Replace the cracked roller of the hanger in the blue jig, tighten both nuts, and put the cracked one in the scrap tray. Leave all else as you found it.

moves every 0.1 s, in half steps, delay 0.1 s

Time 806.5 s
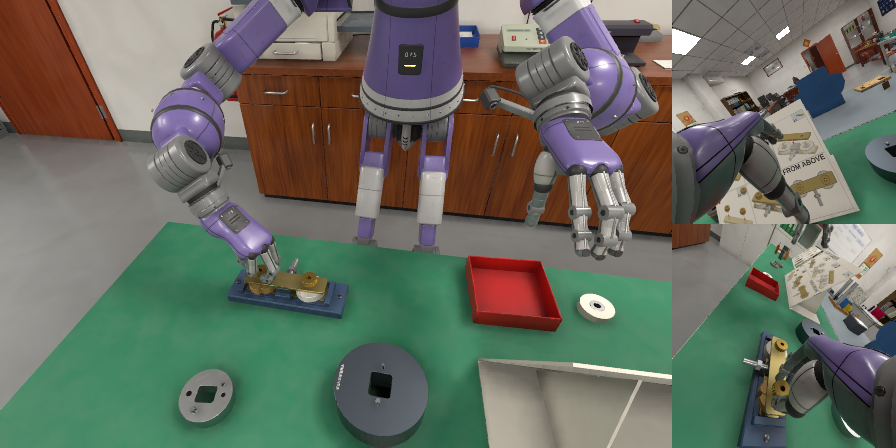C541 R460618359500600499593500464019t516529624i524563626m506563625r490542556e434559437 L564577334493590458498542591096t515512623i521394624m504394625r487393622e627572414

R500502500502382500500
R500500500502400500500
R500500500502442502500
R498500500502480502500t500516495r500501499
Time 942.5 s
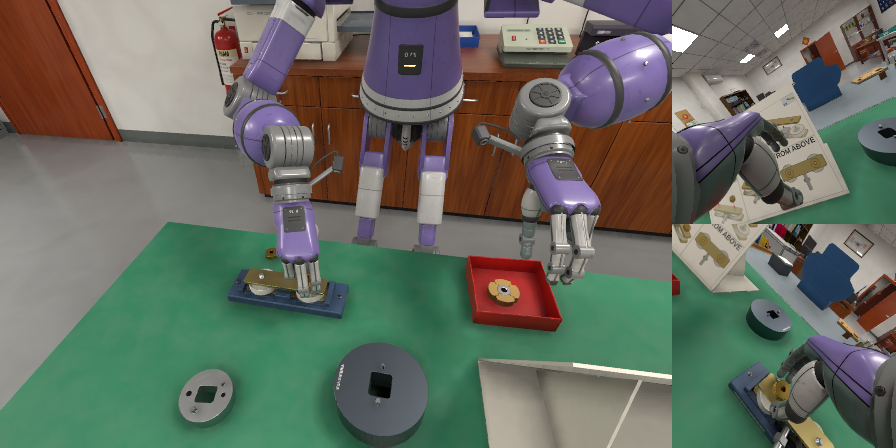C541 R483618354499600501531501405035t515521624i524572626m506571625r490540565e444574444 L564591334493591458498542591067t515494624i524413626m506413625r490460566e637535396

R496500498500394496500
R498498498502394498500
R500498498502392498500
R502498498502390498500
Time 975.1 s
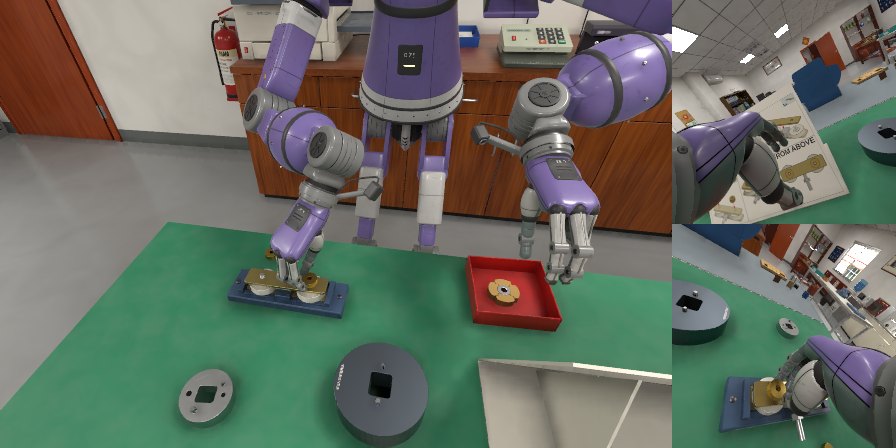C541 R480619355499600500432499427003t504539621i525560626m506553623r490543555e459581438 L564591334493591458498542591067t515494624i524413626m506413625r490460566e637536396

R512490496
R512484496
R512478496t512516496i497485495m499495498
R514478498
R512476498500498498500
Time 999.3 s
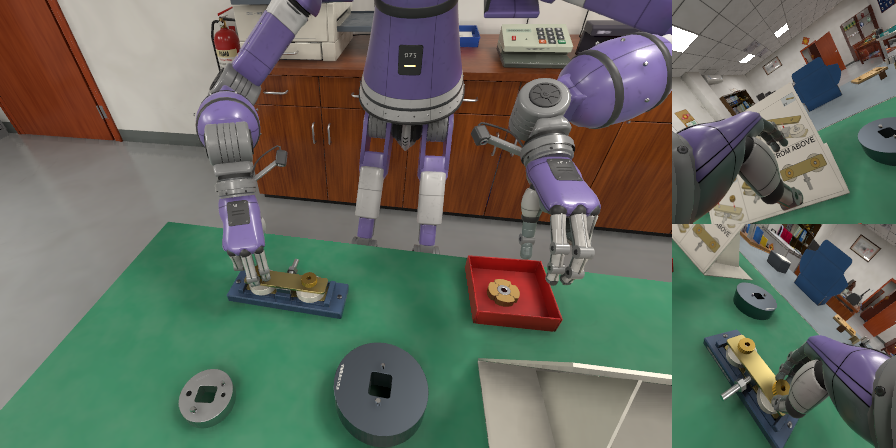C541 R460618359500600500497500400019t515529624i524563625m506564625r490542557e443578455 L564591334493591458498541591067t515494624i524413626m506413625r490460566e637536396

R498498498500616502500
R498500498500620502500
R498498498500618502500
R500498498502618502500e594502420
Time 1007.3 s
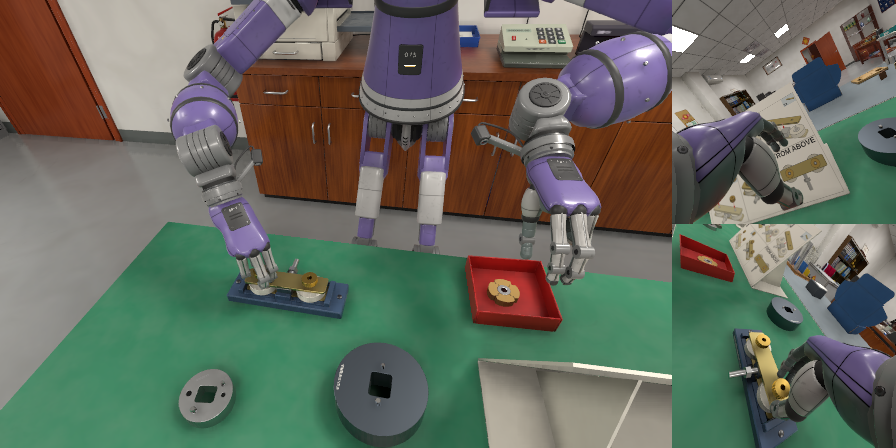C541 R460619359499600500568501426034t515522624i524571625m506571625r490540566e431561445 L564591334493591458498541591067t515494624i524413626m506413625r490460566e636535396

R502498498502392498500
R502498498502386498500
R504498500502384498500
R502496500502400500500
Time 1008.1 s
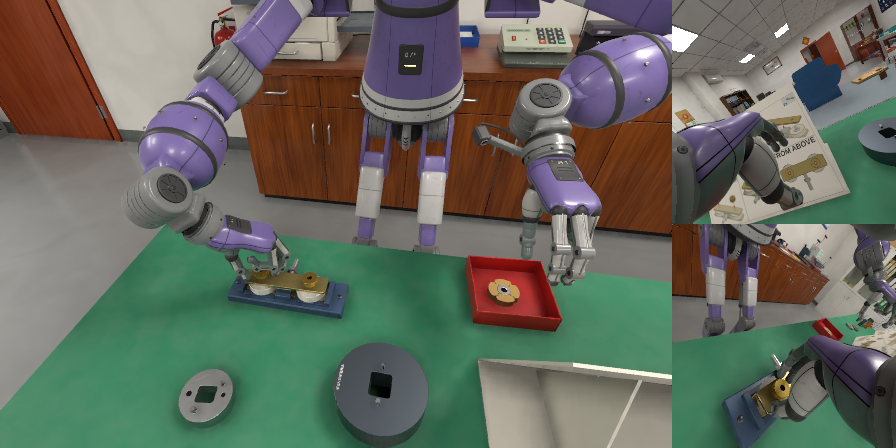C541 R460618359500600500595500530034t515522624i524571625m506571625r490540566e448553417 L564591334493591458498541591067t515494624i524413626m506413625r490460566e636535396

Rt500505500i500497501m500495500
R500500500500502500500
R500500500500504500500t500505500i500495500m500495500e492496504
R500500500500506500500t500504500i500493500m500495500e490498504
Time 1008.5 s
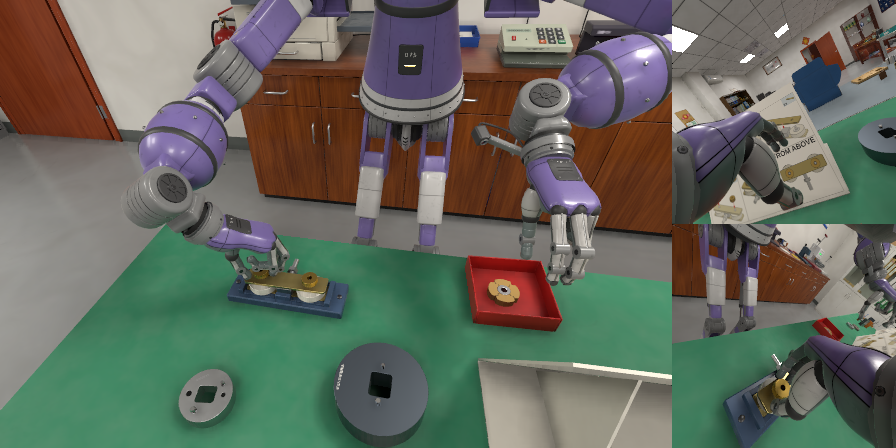C541 R460618359500600500596500529026t515526624i524568626m506567626r490540566e447553418 L564591334493591458498541591067t515494624i524413626m506413625r490460566e637535396

R500500500500506500500t500504500i500494500m500499500
Rt500504500i500499499
R498502500500506500500t501505499i499496499m500496499
R498502500500510500500t501511497i499493498m500493498r500500497
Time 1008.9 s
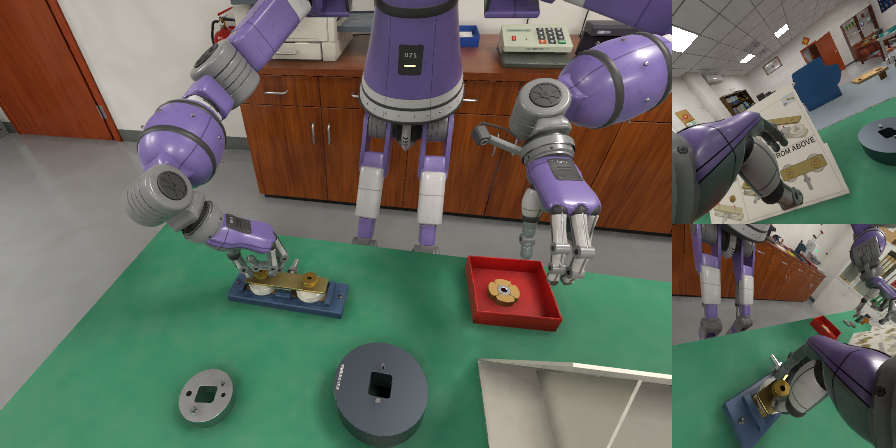C541 R460618359500600500597500526022t515529625i524566626m506566626r490540566e446553419 L564591334493591458498542591067t515494624i524413626m506413625r490460566e637536396

R500500500500528500500t502516495i498489497m499490496
R498502500500568500500r500500497
R498502500498602500500t503517495i498489497m499490496r500500497
R498500500498614500500m500491497e432522610
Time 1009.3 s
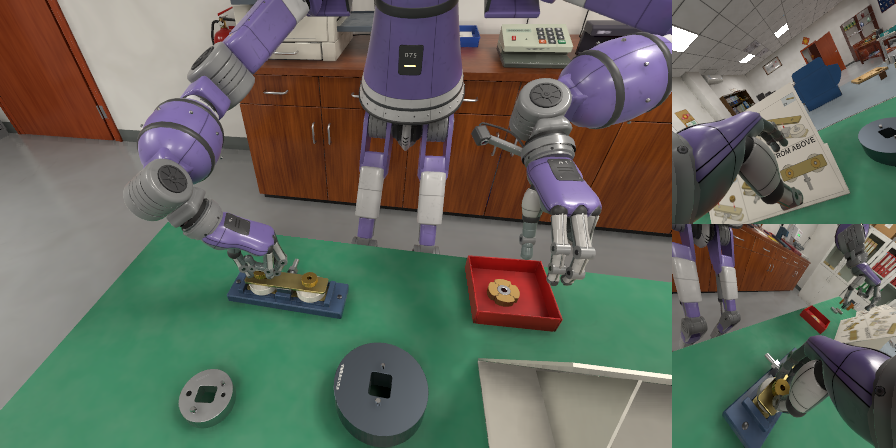C541 R460618359499600501600501492019t514530624i524565626m506563625r490540563e437558431 L564591334493591458498541591067t515494624i524413626m506413625r490460566e637536396

R498500500498612500500r500500497
R498502500498610498500
R500502500498602498500m500492497r500501497e488528570
R500500500498598500500
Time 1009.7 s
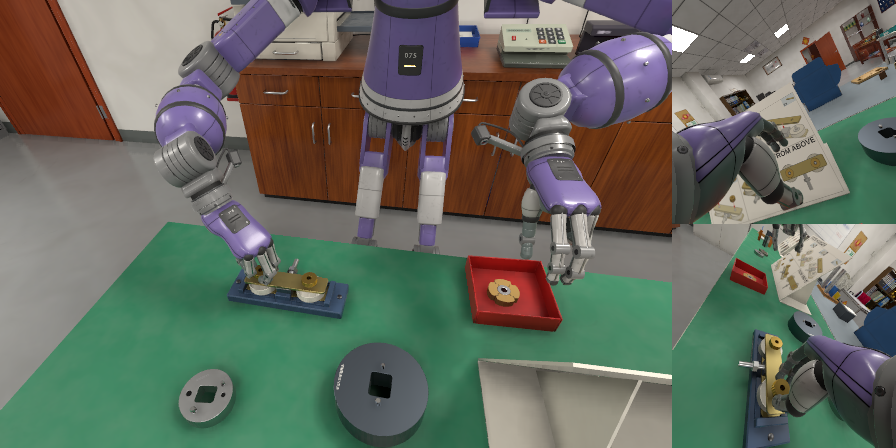C541 R460618359500600501564501423019t515530624i524564626m506563625r490540559e429561449 L564591334493591458498542591067t515494624i524413626m506413625r490460566e637536396

R500500500498598500500e520542538
R500500498498602500500r500501498
R500500498498610500500
R500500498498616502500
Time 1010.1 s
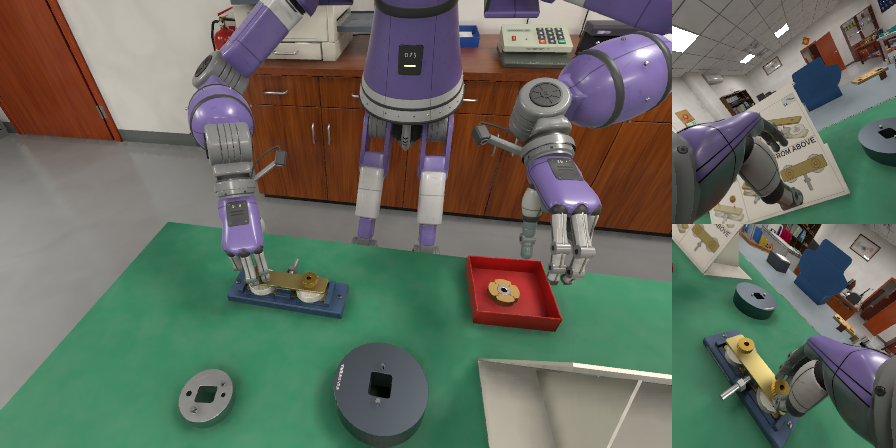C541 R460618359501600501498501400019t515530624i524564626m506563625r490542557e436571454 L564591334493591458498542591067t515494624i524413626m506413625r490460566e637535396

R500500498498618502500
R500500496500616502500
R500500496500618502500e598534428
R500498498502618502500
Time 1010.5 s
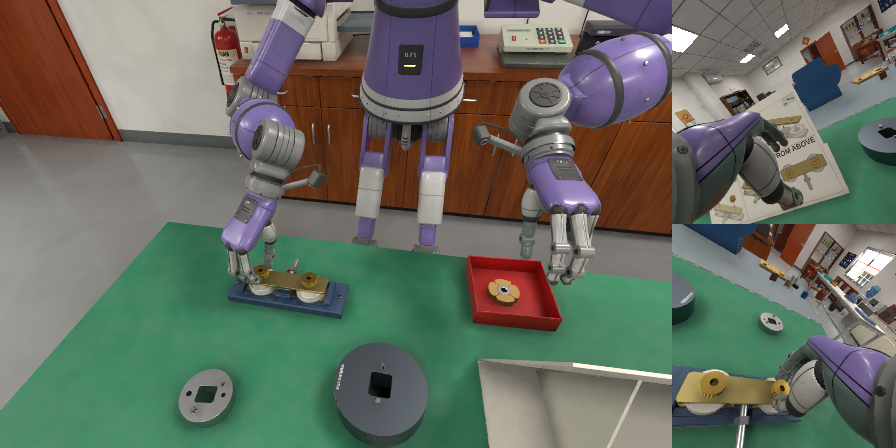C541 R460618359501600500424501435019t514529625i524563626m506562625r490542556e454582444 L564591334493591458498542591067t515494624i524413626m506413625r490460566e637536396

R500498498502618502500
R500498498502588502500
R502498498502542504500
hold
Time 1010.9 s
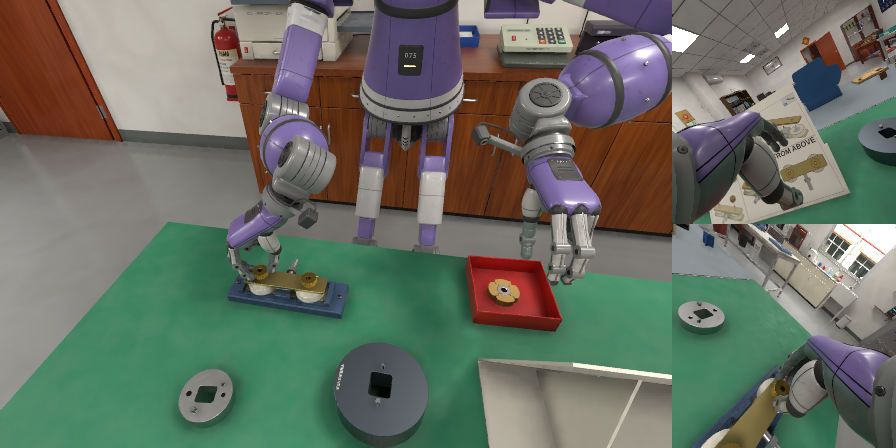C541 R460618359501600499400501500019t513529624i524563626m506562625r490542556e469582432 L564591334493591458498542591067t515494624i524413626m506413625r490460566e637536396

Rt505519494r500501500
Rt505518495i498492498m500494498
R500498500500498500500t502509498i499496499m500497499
R500500500500494500500t500499500i500499500m500500499r500499500
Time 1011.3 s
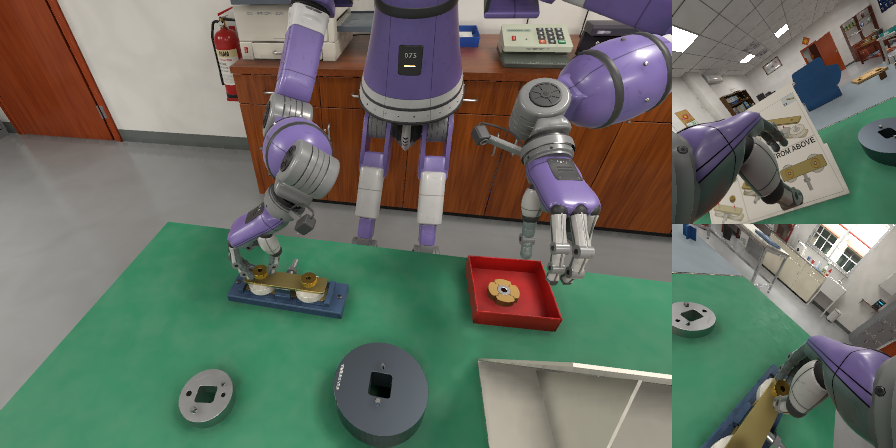C541 R460618359500600500400500500019t513529624i524563626m506563626r490543556e469582432 L564591334493591458498542591067t515494624i524413626m506413625r490460566e637536396

R500500498500488500500i500501500m500501500
R500500498500480500500t500498500i500501500m500502500
R500500500500454500500t500498500i500502500m500502500e460502532
R500502500502418500500t500497500i500503500m500503500
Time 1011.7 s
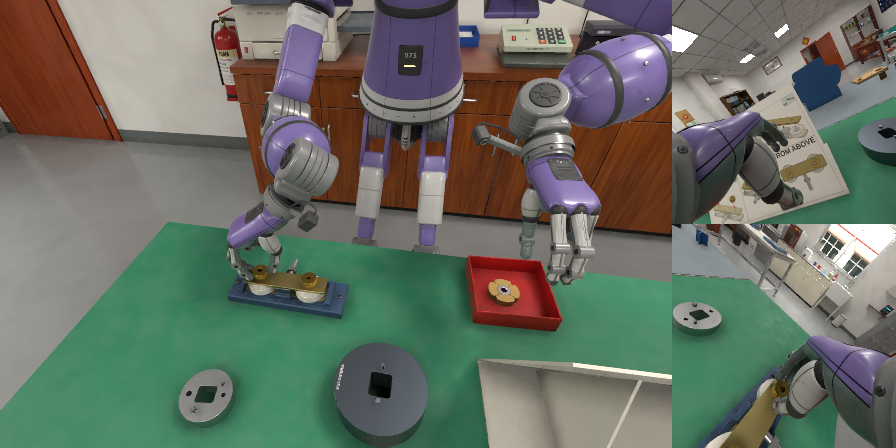C541 R460618359500600500401500489024t513526625i524565626m506565626r490542556e465582436 L564591334493591458498541591067t515494624i524413626m506413625r490460566e637536396

R500502500502392500500t501495500i500507500m500507500r500499504
R500502502500386498500m500506500r500499505e402480572
R500500502500382498500t501498500m500503500r500499507
R500498500500386498500t501500500r500499506
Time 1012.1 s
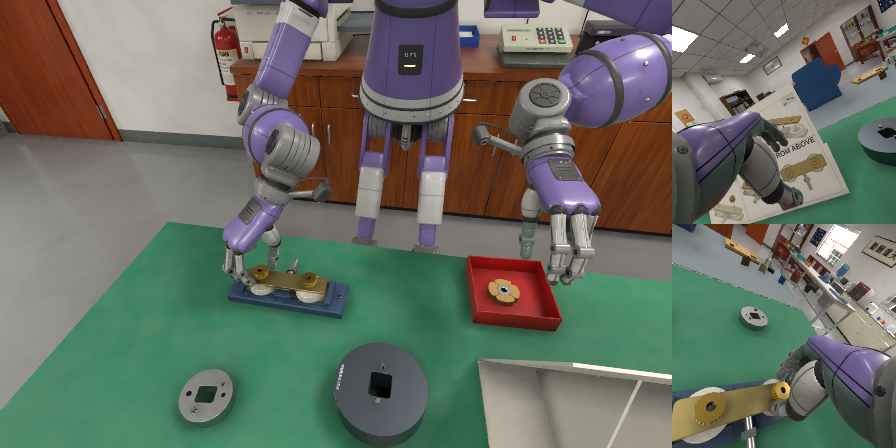C541 R460619359499600500435500424035t514522625i524571626m506572626r490541560e446578449 L564591334493591459498541591067t515494624i524413626m506413625r490460566e637536396

R500500500500384498500
R502500500502390498500r500500502
R500500500500392498500r500500501e440432494
R498498500500400496500
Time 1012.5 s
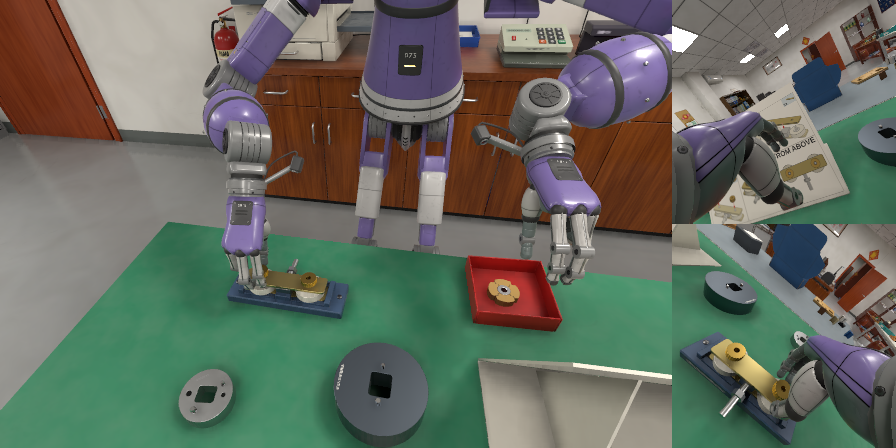C541 R461619359499600501511501401035t515522625i524572626m506571626r490540565e431566453 L564591334493591458498542591067t515494624i524413626m506413625r490460566e637536396

R494498500500408496500r500500501
R496498498500408498500
R498498498500404498500
R502498498502398498500
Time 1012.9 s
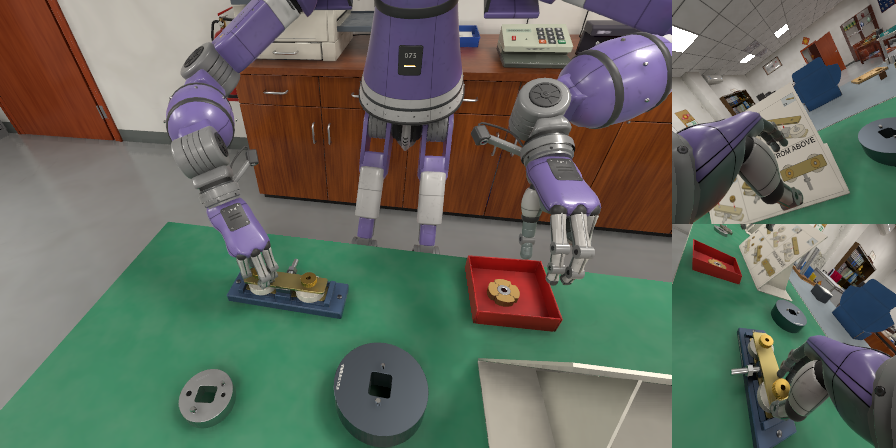C541 R460619359499600500572501431035t515522625i524572626m506571626r490540566e430560444 L564591334493591458498542591067t515494624i524413626m506413625r490460566e637536396

R502498498502392498500
R502498498502388498500
R502500500502384498500
R502498500502414500500e566458408
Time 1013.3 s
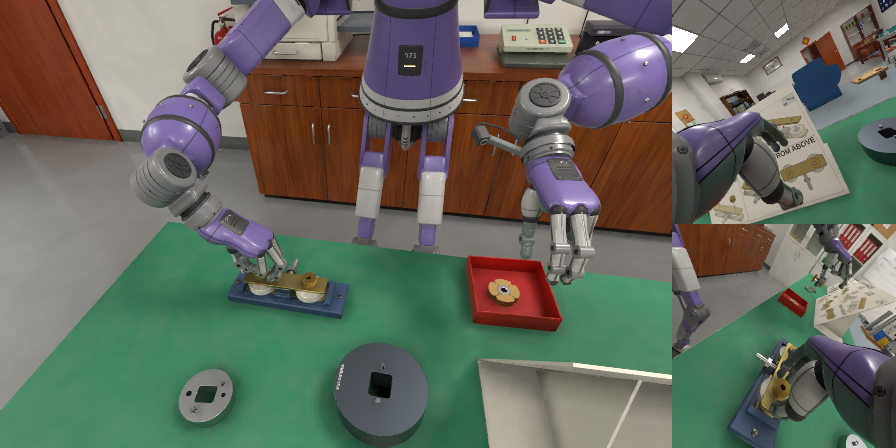C541 R460619359500600499600500502035t515522625i524572626m506571626r490540566e443556423 L564591334493591458498542591067t515494624i524413626m506413625r490460566e637536396

R502496500502460502500
R500496500502490502500
hold
hold
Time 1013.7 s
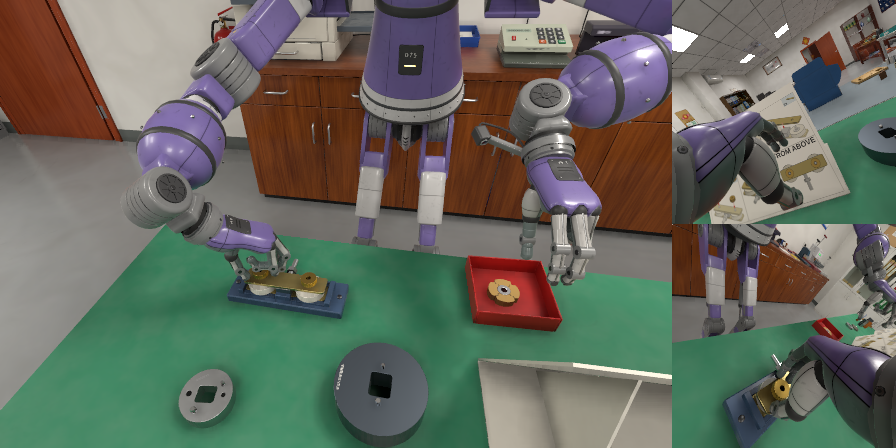C541 R460618359500600500595500530035t515522625i524572626m506571626r490540566e447552417 L564591334493591458498541591067t515494624i524413626m506413625r490460566e637536396

Rt500502500i500497500m500499500
R500500500500502500500t500506500i500493500m500495500
R500502500500504500500i500493500m500495500
R498502500500504500500t500506500i500492500m500494500
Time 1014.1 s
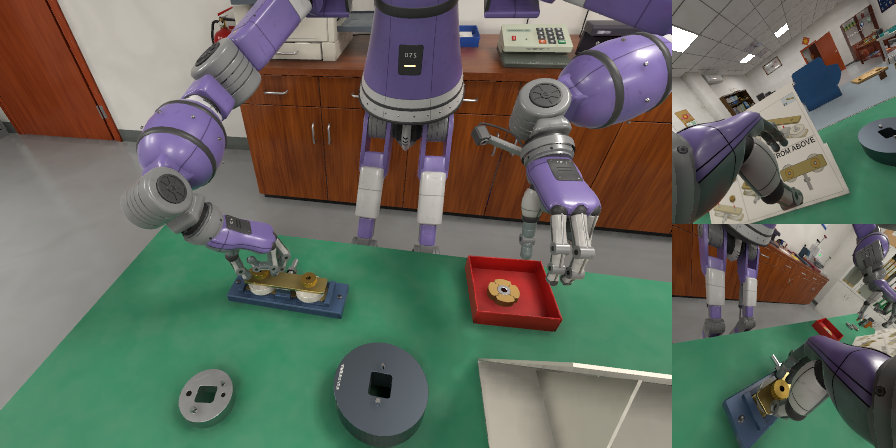C541 R460618359500600500596500529027t515525625i524567626m506568626r490540566e447552417 L564591334493591458498541591067t515494624i524413626m506413625r490460566e637536396

R500500500500504500500t500505500i500492500m500494500
R500500500500506500500t500500499i499498499m500494500
R500500500500506500500t501505499i499495498m500498499
R498500500500508500500t501513496i498492497m500497497r500500497
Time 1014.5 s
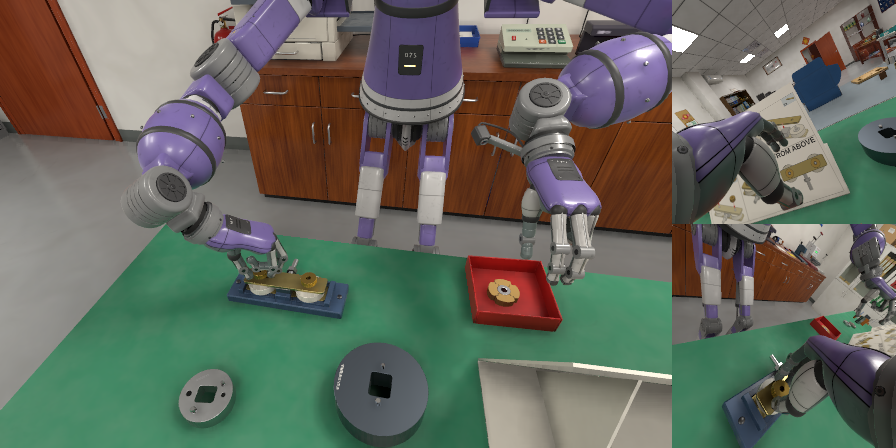C541 R460618359500600500597500526022t515527625i524564626m506563626r490540566e446553418 L564591334493591458498542591067t515494624i524413626m506413625r490460566e637536396

R498500500500518500500t502517495i498490497m500495497
R498500500498556500500t502513497i498491498m500495498r500500497
R500500500498594502500r500500497
R498500500498610500500i498490497r500500497e430522608
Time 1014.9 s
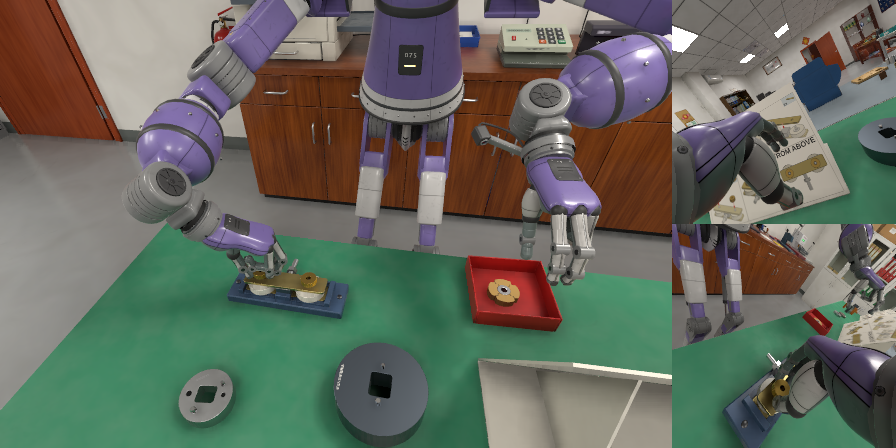C541 R460618359500600500600500498019t515529624i524564626m506564625r490540563e438557430 L564591334493591458498541591067t515494624i524413626m506413625r490460566e637535396

R498502500498614500500t502514496m500494498r500500497
R498502500498612500500t502516495i498489496m500493497r500501497
R500500500498604498500t502517495e480520572
R500500500498600498500r500501498e500534558
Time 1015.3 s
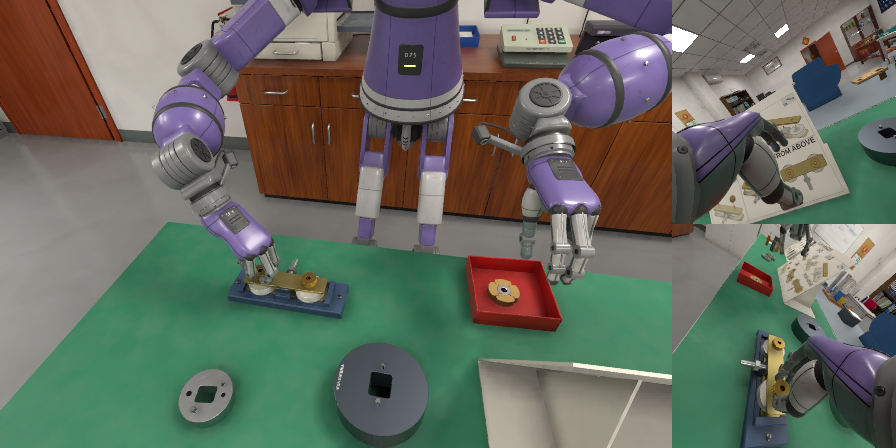C541 R460619359499600501568501427019t514529624i525563626m506563625r490541559e429560448 L564591334493591458498542591067t515494624i524413626m506413625r490460566e637535396

R500500500498596500500t503517495r500501498
R502500500498596500500
R502500498498604500500
R500500498498614500500r500501499
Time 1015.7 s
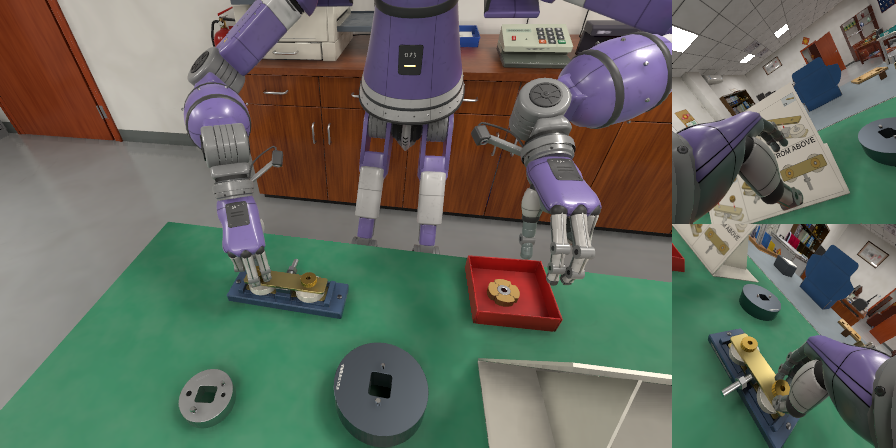C541 R460619359500600501504501400019t514529624i525563626m506563625r490542557e433569453 L564591334493591458498541591067t515494624i524413626m506413625r490460566e637535396

R500498498498614500500
R500498498500618502500
R500500498500616502500
R500498498500618502500e598526424
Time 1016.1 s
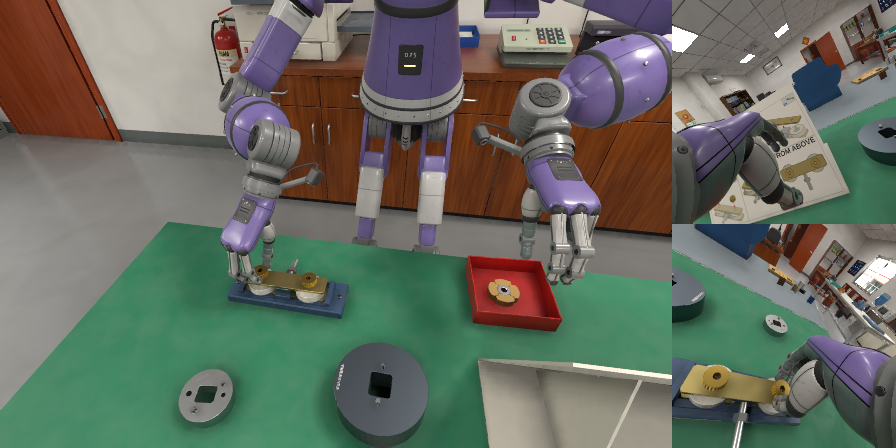C541 R460619359501600500430500429019t514529624i525563626m506563625r490543556e451580446 L564591334493591458498541591067t515494624i524413626m506413625r490460566e637535396

R500498498502618502500
R502498498502604502500
R502498500502562502500t505518495
R502498500
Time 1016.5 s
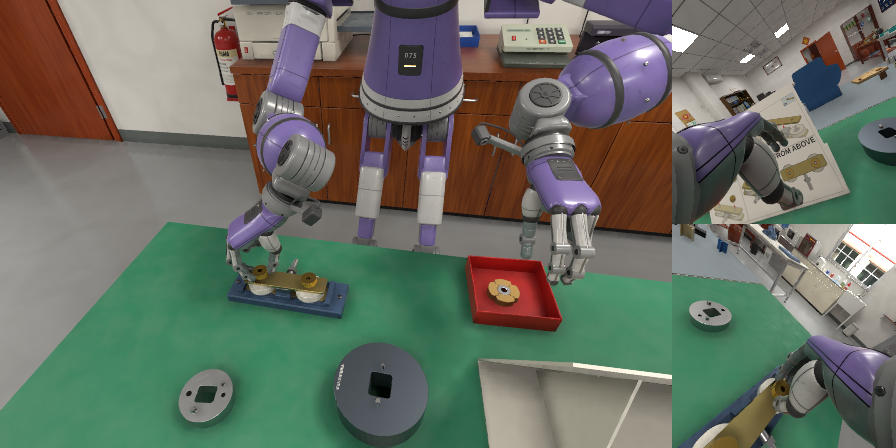C541 R460619359500600499400500497019t513529624i525562626m506563625r490543556e467581432 L564591334493591458498542591067t515494624i524413626m506413625r490460566e637536396

hold
Rt505515496i498492498m500496499
Rt503508498i499495499m500498499
R500498498500496500500t500502500i500499500m500499500
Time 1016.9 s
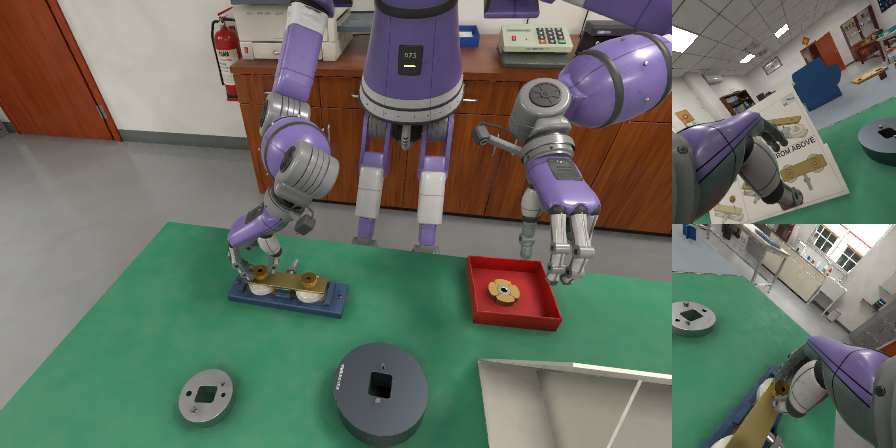C541 R460619359500600500400500501019t514529624i525563626m506563625r490543556e468581432 L564591334493591458498542591067t515494624i524413626m506413625r490460566e637536396

R500500498500490500500t500499500i500500499m500500499
R500500498500484500500t500499500i500501500m500501500
R502500500500468500500t500499500i500502500m500502500
R500500500500432500500t500498500i500503500m500502500e442500546
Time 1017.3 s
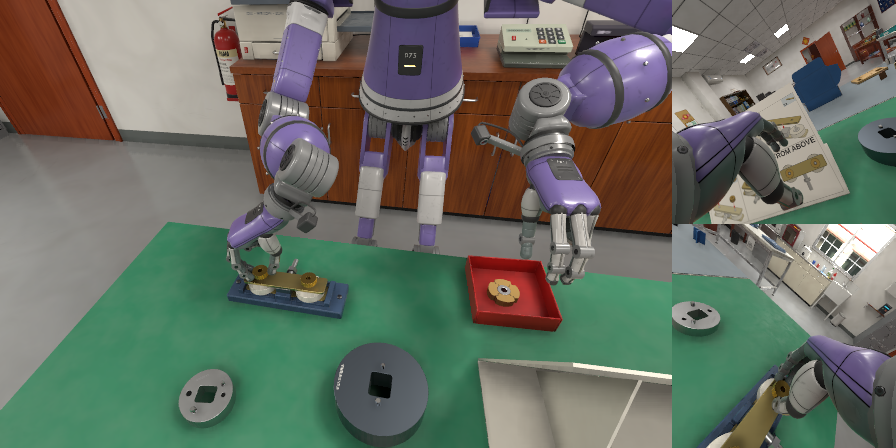C541 R460618359500600500400500492023t514527625i525564626m506565625r490543556e465582434 L564591334493591458498542591067t515494624i524413626m506413625r490460566e637536396

R500502500502400500500t501494500i500508500m500506500r500499502
R498502502502388500500t501495500i499507500r500499505
R500502502500386498500i499504500r500499505e402470568
R500500502500382498500t501500500m500501500r500499506
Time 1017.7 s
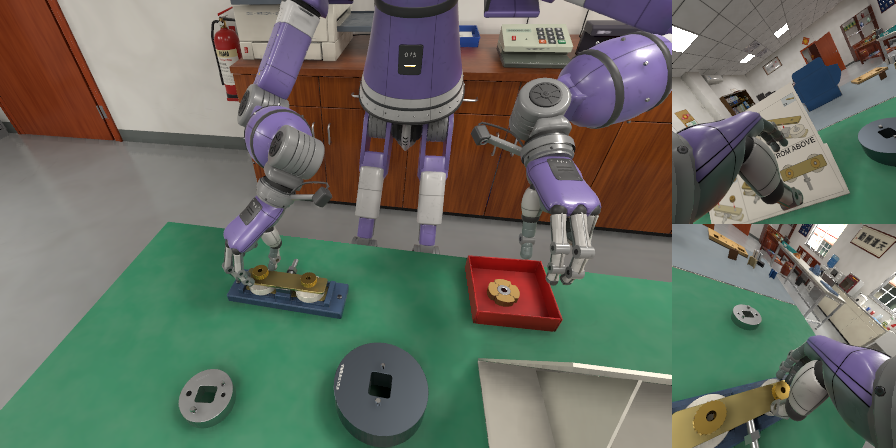C541 R460619359499600500429500429035t514522625i524571626m506571625r490542559e447578448 L564591334493591459498541591067t515494624i524413626m506413625r490460566e637536396

R500498502500386498500r500499505
R500498500500388498500r500499504
R500500500502390498500e436428502
R498500500502398496500
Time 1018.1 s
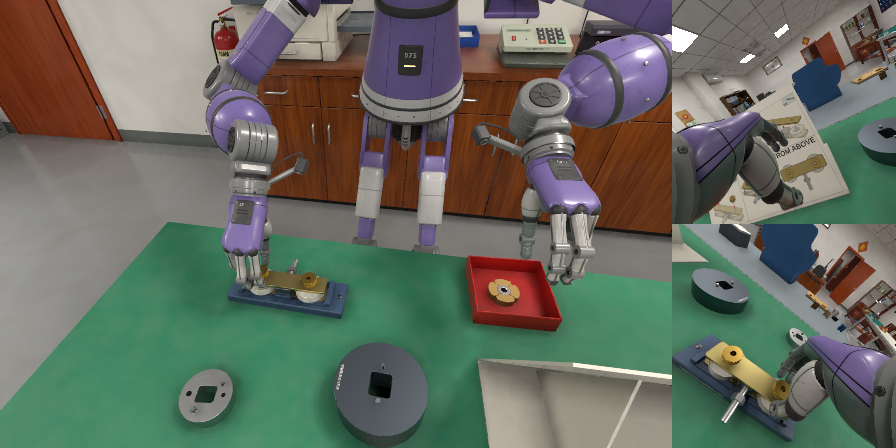C541 R461619359499600501504501400035t515522625i524571626m506572625r490540565e431566453 L564591334493591458498542591067t515494624i524413626m506413625r490460566e637536396

R494498498500406496500
R496498498500408498500
R498498498500406498500
R500498498500402498500
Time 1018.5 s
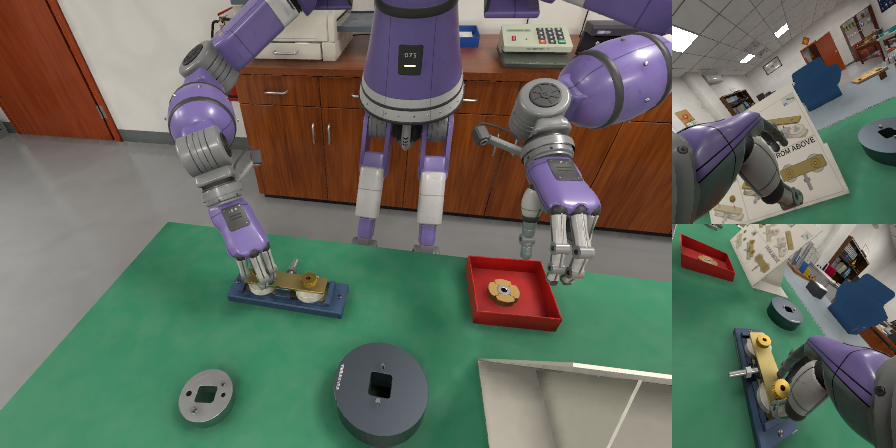C541 R460619359498600501567501426035t515522625i524571626m506572625r490540566e429559445 L564591334493591458498542591067t515494624i524413626m506413625r490460566e637536396

R500498498500396498500
R502500500502388498500
R502500500502384498500
R502498500502396500500
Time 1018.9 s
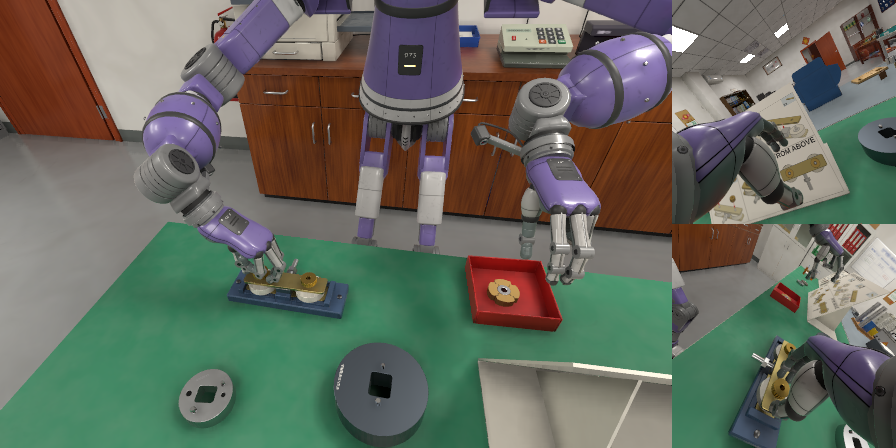C541 R460619359500600499600500493035t515522625i524571626m506572625r490540566e440556426 L564591334493591458498542591067t515494624i524413626m506413625r490460566e636536396

R502496500502438502500
hold
hold
hold
